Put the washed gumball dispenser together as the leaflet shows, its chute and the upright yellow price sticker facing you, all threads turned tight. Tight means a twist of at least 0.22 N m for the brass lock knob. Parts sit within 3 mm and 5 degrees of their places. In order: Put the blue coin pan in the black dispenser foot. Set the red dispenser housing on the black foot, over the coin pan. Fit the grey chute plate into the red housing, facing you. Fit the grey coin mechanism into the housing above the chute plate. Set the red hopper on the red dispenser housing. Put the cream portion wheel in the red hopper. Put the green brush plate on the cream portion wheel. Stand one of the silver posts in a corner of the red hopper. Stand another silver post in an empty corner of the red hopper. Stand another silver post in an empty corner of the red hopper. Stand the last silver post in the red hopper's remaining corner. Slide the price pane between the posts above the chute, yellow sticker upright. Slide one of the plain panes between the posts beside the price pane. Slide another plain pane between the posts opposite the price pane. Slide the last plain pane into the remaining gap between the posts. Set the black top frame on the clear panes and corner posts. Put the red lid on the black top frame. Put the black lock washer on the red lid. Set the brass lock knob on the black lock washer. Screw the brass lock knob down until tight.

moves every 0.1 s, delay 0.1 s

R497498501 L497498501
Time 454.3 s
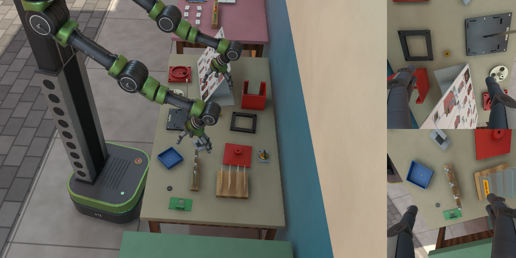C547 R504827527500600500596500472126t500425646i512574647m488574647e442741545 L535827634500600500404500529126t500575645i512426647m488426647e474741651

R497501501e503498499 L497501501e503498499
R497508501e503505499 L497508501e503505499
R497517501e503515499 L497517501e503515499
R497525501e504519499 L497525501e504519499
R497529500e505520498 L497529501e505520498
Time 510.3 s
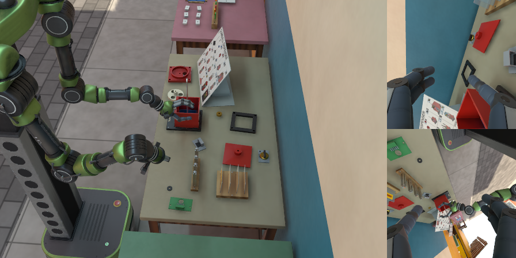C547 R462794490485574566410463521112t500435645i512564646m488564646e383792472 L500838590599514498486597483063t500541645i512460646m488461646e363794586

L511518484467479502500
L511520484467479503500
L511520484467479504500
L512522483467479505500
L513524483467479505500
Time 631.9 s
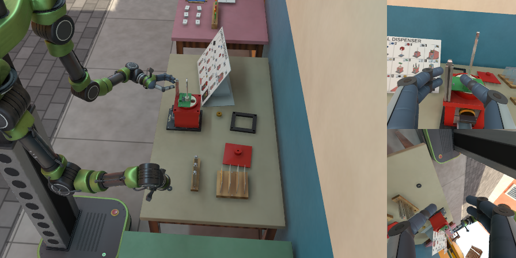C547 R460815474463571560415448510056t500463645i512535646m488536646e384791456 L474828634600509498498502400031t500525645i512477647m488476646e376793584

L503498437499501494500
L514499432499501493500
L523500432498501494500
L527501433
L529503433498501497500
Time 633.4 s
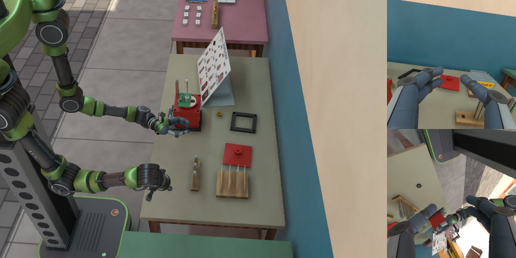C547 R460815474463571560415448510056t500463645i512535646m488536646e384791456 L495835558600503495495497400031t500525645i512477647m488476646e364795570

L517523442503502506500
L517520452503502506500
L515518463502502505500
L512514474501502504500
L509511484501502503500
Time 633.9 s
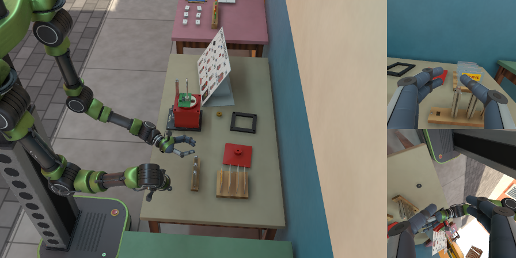C547 R460815474463571560415448510056t500463645i512535646m488536646e384791456 L502844536599511494494499400031t500525645i512477647m488476646e374794570

L505508491501501502500
hold
hold
L500500500
hold
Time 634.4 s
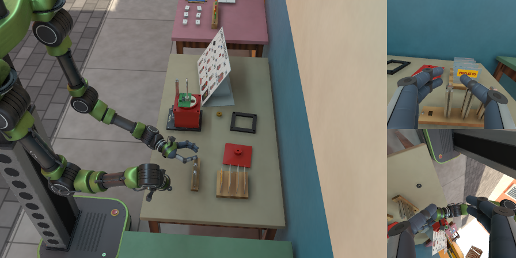C547 R460815474463571560415448510056t500463645i512535646m488536646e383791456 L505848532599514492492500400031t500525645i512477647m488476646e379794568

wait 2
L499503500
L499506500
L499511500
L500515501
L500521501
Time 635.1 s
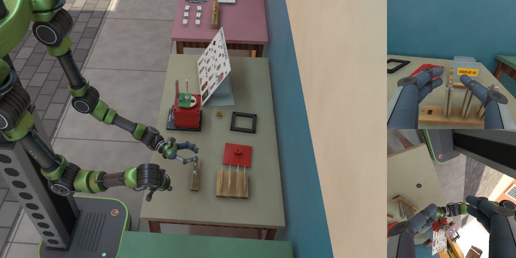C547 R460815474464571560415448510056t500463645i512535646m488536646e384791456 L505850532599514492492500400031t500525645i512477647m488476646e380794568

L500526501
L499524501
L499518500
L499511500
L499506500
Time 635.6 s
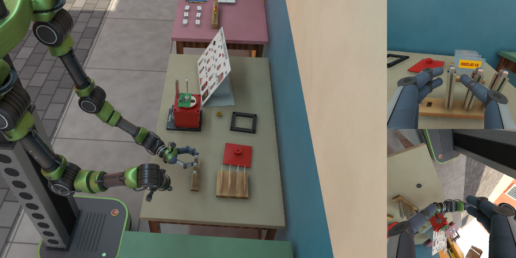C547 R460815474463571560415448510056t500463645i512535646m488536646e384791456 L505859532599513492492500400031t500525645i512477647m488476646e388792567

hold
hold
hold
hold
Lt500496500i500505500m500504500
hold
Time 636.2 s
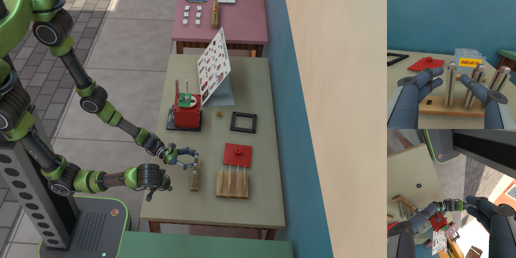C547 R460815474463571560415448510056t500463645i512535646m488536646e383791456 L505860532599514492492500400031t500525645i512477647m488476646e390792566

Li500505500
Lt500496500i500505500m500504500
Li500505500m500504500
Lt500496500i500505500
Lt500496501i500505500m500504501
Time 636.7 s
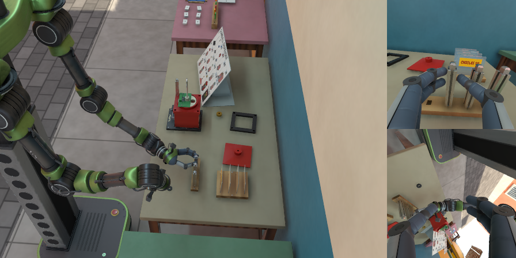C547 R460815474463571560415448510056t500463645i512535646m488536646e383791456 L505860532599514492492500400018t500519645i512484647m488482646e390792566

Li500505500m500504501
Lt500501500i500501500m500504500
Lm500506500
Lt500498499i500502499m500501499
Lt500485495i500511496m500509497
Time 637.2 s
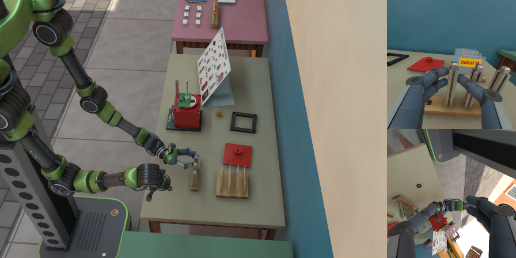C547 R460815474463571560415448510056t500463645i512535646m488536646e384791456 L505860532599514492492500400014t500518646i512487647m488487647e390792566

Lt500473487i500520491m500517491
Lt500467481i500526487m500525487
Lt500470482i500527486
Lt500471483
hold
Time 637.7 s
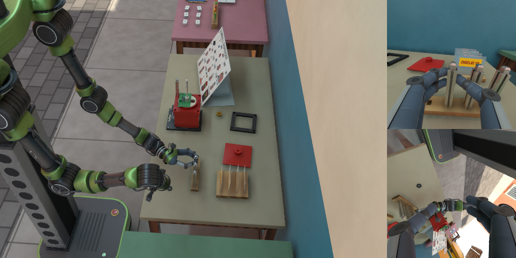C547 R460815474463571560415448510056t500463645i512535646m488536646e384791456 L505860532599514492492500400009t500513644i512488647m488487647e390792566

Lm500526487
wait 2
L499495500
L499490501
L497481506
L495474514
L491466529500499500500
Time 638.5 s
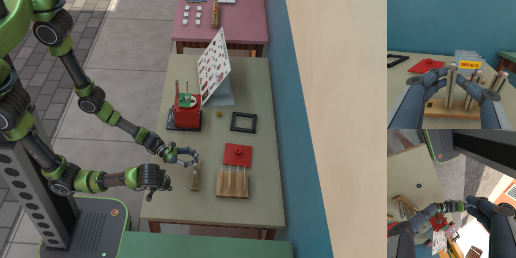C547 R460815474463571560415448510056t500463645i512535646m488536646e383791456 L505857533599514492492500400009t500513644i512488647m488487647e388792567

L488461542
L483459552500498500500
L478459555500497500500
L474463556t500472484i500528485m500526486
L471467558
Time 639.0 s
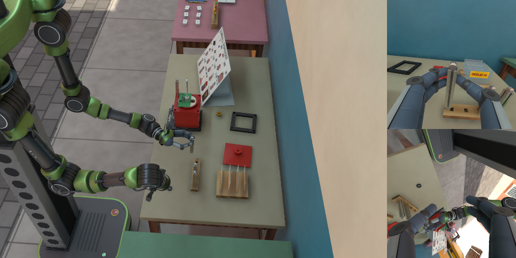C547 R460815474463571560415448510056t500463645i512535646m488536646e384791456 L499842550599514494494500400009t500513644i512488647m488487647e370795571

L471470559501498499500
L471473561
L472474562501498499500
L473476563
L475477564500498500500
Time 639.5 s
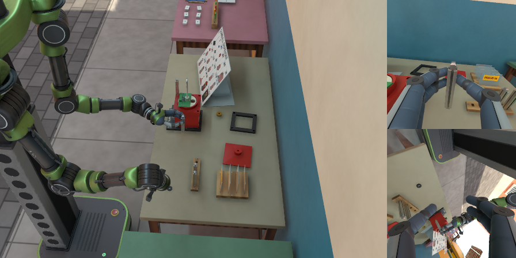C547 R460815474463571560415448510056t500463645i512535646m488536646e384791456 L488831574599514496496501400009t500514644i512488647m488487646e357794567

L477478564
L481481561
L484484556
L488488546500499499500
L491493537
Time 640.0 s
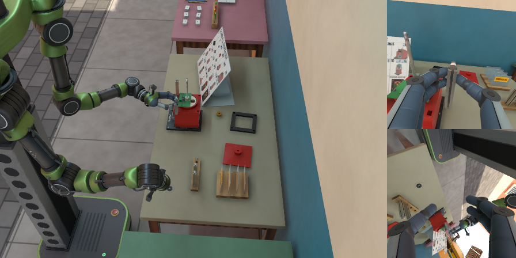C547 R460815474463571560415448510056t500463645i512535646m488536646e384791456 L480823597599515497497501400009t500514644i512488647m488487646e359794564

L494497526t500472485
L495500517
L497502509500499500500
hold
hold
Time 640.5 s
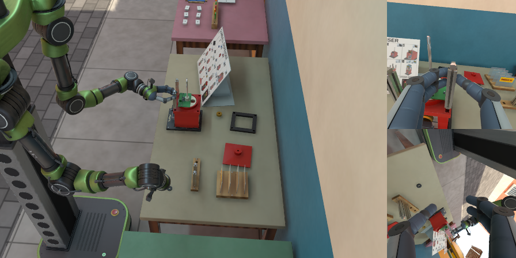C547 R460815474463571560415448510056t500463645i512535646m488536646e384791456 L478823606599514498498501400009t500514644i512488647m488487646e363794566

hold
hold
L498500501500499499500
L498500502499499497500
L497501502498499497500
L498502501499499497500
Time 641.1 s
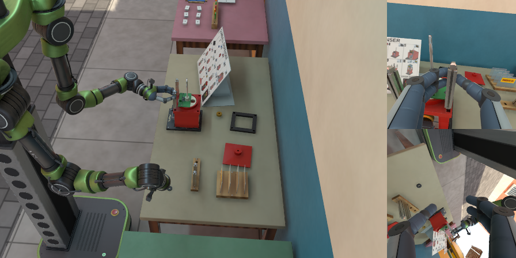C547 R460815474463571560415448510056t500463645i512535646m488536646e384791456 L478823607599513499499500400009t500514644i512488647m488487646e363794566

L499504500
L499506500t500473486i500529484
L499506500
L499506500
L499506500
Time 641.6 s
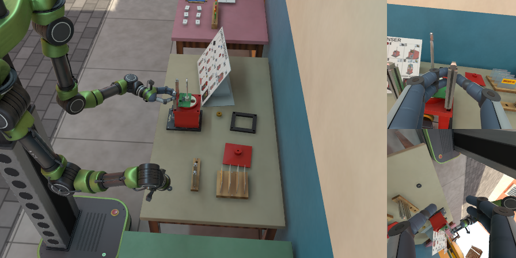C547 R460815474463571560415448510056t500463645i512535646m488536646e384791456 L478825607599511499499500400009t500514644i512488646m488488646e364794566

L499506500
L499506500
L499499500
hold
hold
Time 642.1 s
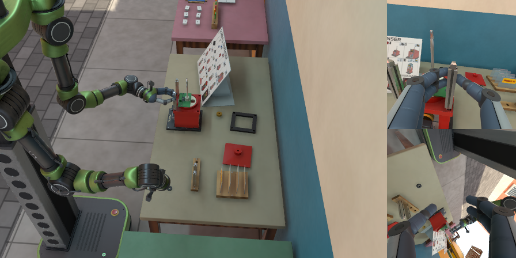C547 R460815474464571560415448510056t500463645i512535646m488536646e384791456 L478826607599510499499500400009t500514644i512488646m488488646e364794567

hold
hold
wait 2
L498497500
L499494500
L499494500
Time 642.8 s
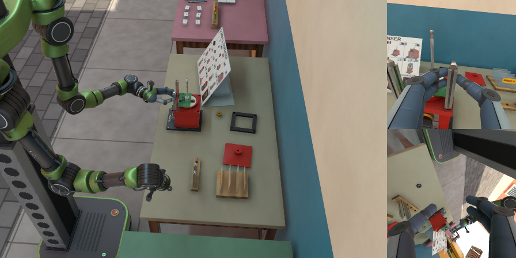C547 R460815474464571560415448510056t500463645i512535646m488536646e384791456 L478826607599511499500500400009t500514644i512488646m488488646e364794567

L499495500
hold
hold
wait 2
L500500498499500500500
L500502498
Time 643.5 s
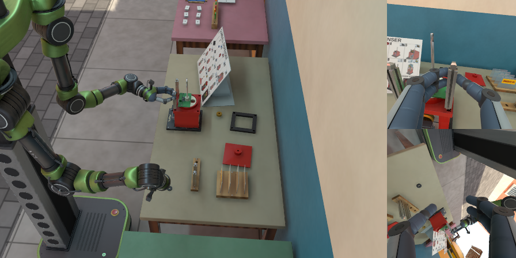C547 R460815474463571560415448510056t500463645i512535646m488536646e384791456 L478825607599511499500500400009t500514644i512488646m488488646e364794566

L500504498498500500500
L500505499
L499505499
L499505499
L499506500t500473486i500529483
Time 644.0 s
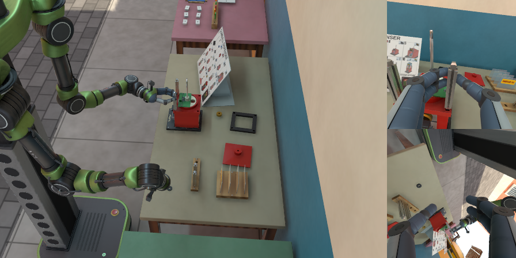C547 R460815474463571560415448510056t500463645i512535646m488536646e384791456 L478826606599511499499498400009t500514644i512488646m488488646e364794567

L499506500
L499506500
L499505500
hold
hold
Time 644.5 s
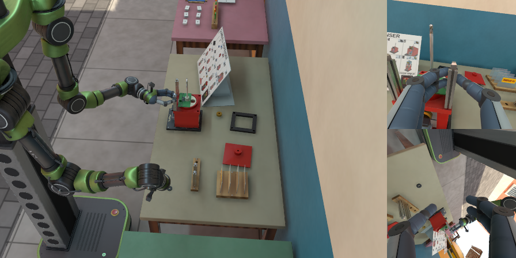C547 R460815474463571560415448510056t500463645i512535646m488536646e384791456 L478829606599511499499498400009t500514644i512488646m488488646e365795567

hold
L499501500t500479490i500522488m500520490
Lt500493498i500508497m500507498
Lt500501500i500499500m500499500
Lt500502500i500498500m500498500
Lt500502500i500497500m500497500
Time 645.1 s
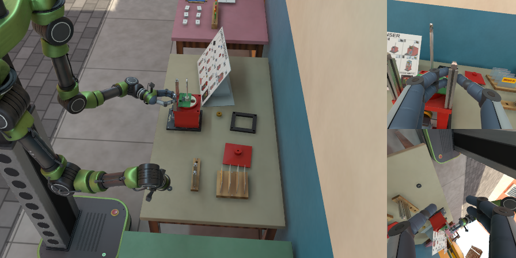C547 R460815474463571560415448510056t500463645i512535646m488536646e384791456 L478829606599511499499498400011t500516645i512488646m488487647e365794568

Lt500503500i500496500m500496500
Lt500509500i500490500m500491500
Lt500507500i500492500
Lt500504500
hold
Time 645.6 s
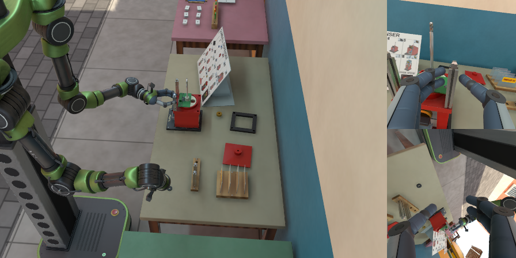C547 R460815474463571560415448510056t500463645i512535646m488536646e384791456 L478830606599511499500498400028t500524645i512479647m488479647e365795568

L498499499i500499500
L495498499
L491497500
L486496500
L481493499
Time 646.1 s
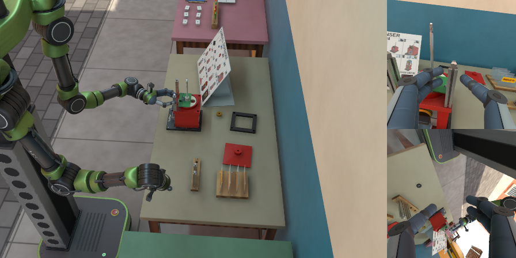C547 R460815474463571560415448510056t500463645i512535646m488536646e384791456 L477829606599511499500498400031t500525645i512477647m488476647e364794567

L473484497
L470472494
L483460484501501500500
L503454473
L525458462
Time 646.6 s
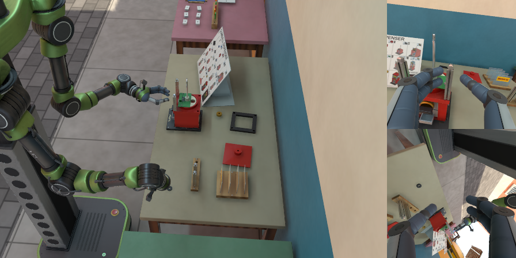C547 R460815474463571560415448510056t500463645i512535646m488536646e384791456 L469822605599511499500498400031t500525645i512477647m488476647e359794560

L538467454500501500500
L544480448
L545491443500502500500
L541503439
L534512435
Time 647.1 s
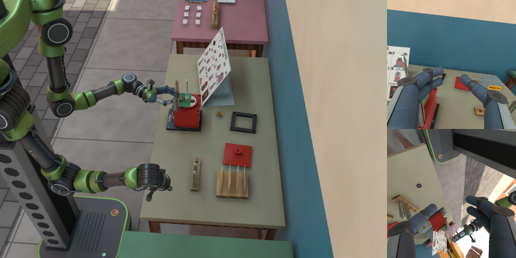C547 R460815474463571560415448510056t500463645i512535646m488536646e384791456 L482810587599512498498499400031t500525645i512477647m488476647e354793562

L523521433501502500500
L514527432
L510533433501503501500
L510536434
L515538435501503501500
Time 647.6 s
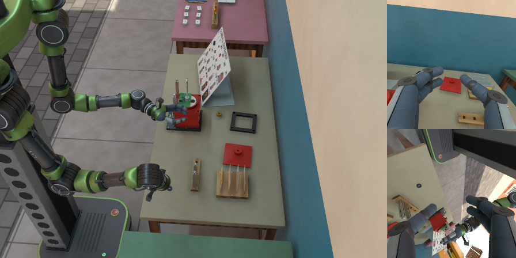C547 R460815474463571560415448510056t500463645i512535646m488536646e384791456 L492818562599512497497499400031t500525645i512477647m488476647e354794568

L519539437
L522540438
L521541440501502501500
L517540445
L513537452
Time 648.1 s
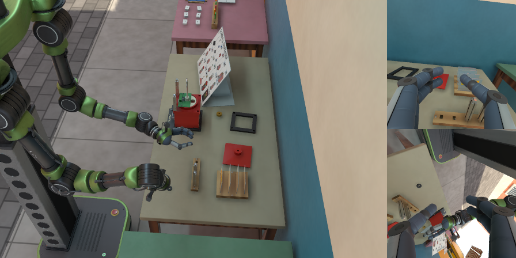C547 R460815474463571560415448510056t500463645i512535646m488536646e384791456 L500833537599513494494500400031t500525645i512477647m488476647e366795571

L508532462
L505527471
L502520481500501501500
L501514488
L500508494
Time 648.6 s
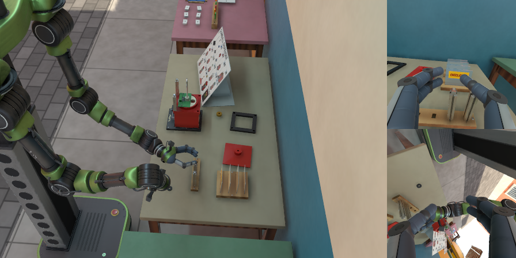C547 R460815474464571560415448510056t500463645i512535646m488536646e383791456 L504845522599513493493501400031t500525645i512477647m488476647e379794567

L499505497
hold
hold
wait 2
L499502500
L499506500
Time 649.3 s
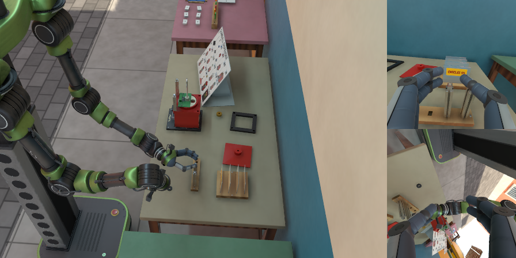C547 R460815474463571560415448510056t500463645i512535646m488536646e383791456 L504848520599514493493500400031t500525645i512477647m488476647e381794566

L499510500
L499514500
L499521500
L499526501
L499524501
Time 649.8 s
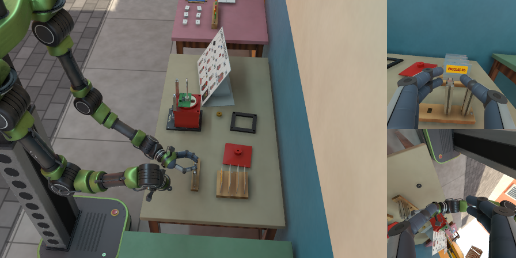C547 R460815474464571560415448510056t500463645i512535646m488536646e384791456 L504852520599514493493500400031t500525645i512477647m488476647e384793565

L499518501
L499511501
L499506500
hold
hold
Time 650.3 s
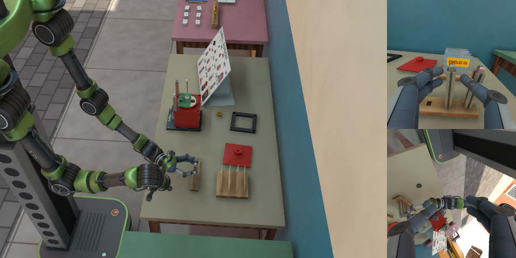C547 R460815474463571560415448510056t500463645i512535646m488536646e383791456 L504859521599514493493500400031t500525645i512477647m488476647e392791562

hold
hold
Lt500496500i500505500m500505500
hold
Lt500496500i500505500m500505500
Lt500496500i500505500m500505500
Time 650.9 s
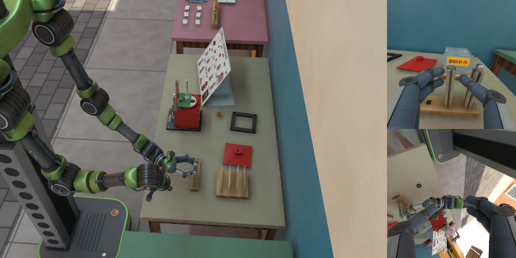C547 R460815474463571560415448510056t500463645i512535646m488536646e383791456 L504860520599514493493500400025t500522645i512480647m488480647e392791562

Lt500496500i500505500m500505500
Lt500496500i500505500m500505500
Lt500496500i500505500m500505500
Lt500496500i500505500m500505500
Lt500499500i500501500m500501500
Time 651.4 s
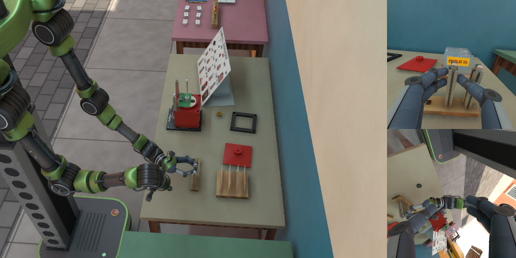C547 R460815474463571560415448510056t500463645i512535646m488536646e383791456 L504860520599514493493500400014t500517645i512486647m488486647e392791562

Lt500488495i500509496m500510496
Lt500476488i500518491m500519491
Lt500469482i500525487m500525487
hold
Li500525487m500526487
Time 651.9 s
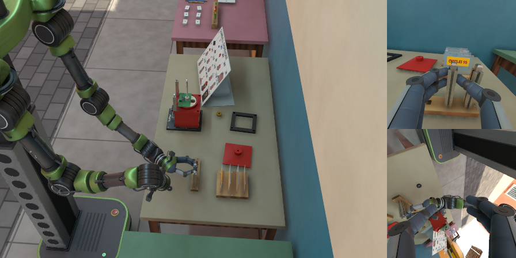C547 R460815474463571560415448510056t500463645i512535646m488536646e383791456 L504860520599514493493500400009t500514644i512488646m488487647e392791562

hold
Lt500472484
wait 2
L499495500
L499489501500501499500
L499480501504503497500
L500471503509505494500
